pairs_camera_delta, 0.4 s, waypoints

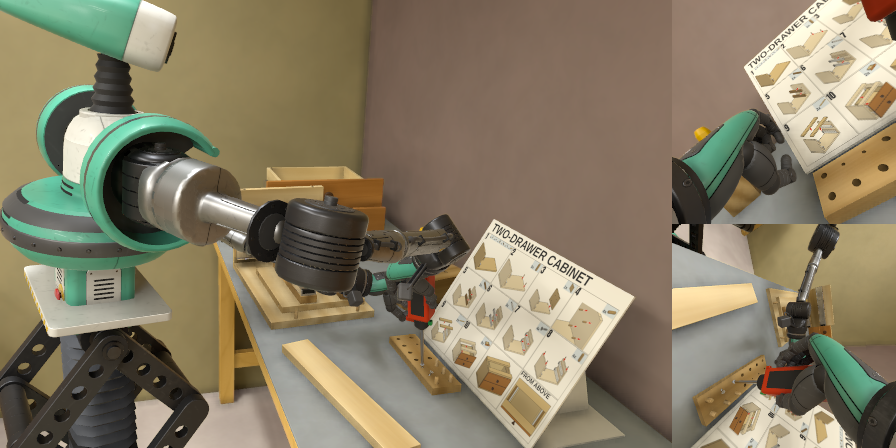R 146 146 1179, 31 70 64, -74 -25 63, 35, tips 3 16 123, 22 63 124, 5 68 124, -12 72 122, -28 67 109. L 184 190 1392, 59 72 37, -78 63 1, 10, tips 17 -29 106, 18 -65 108, 7 -44 74, -10 -40 66, -21 -39 60. Base. Camera 646, 5 -95 -30

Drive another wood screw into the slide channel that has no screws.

R: position x=+1 y=-9 z=-4 rotation rx=+0.0 ry=+0.1 rz=+0.0 grip=-15 thumb thumb_x=+6 thumb_y=+48 thumb_z=-17 index index_x=-2 index_y=-19 index_z=-8 middle middle_x=+0 middle_y=-12 middle_z=-4 ring ring_x=+0 ring_y=-4 ring_z=-1 little little_x=+1 little_y=-2 little_z=+0 | L: position x=+0 y=+0 z=+0 grip=+1 thumb thumb_x=+0 thumb_y=+1 thumb_z=+0 index index_x=+0 index_y=+0 index_z=+0 middle middle_x=+0 middle_y=+0 middle_z=+0 ring ring_x=+0 ring_y=+0 ring_z=+0 little little_x=+0 little_y=+0 little_z=-1 | base forward=+0 left=+0 turn_left=+0.0
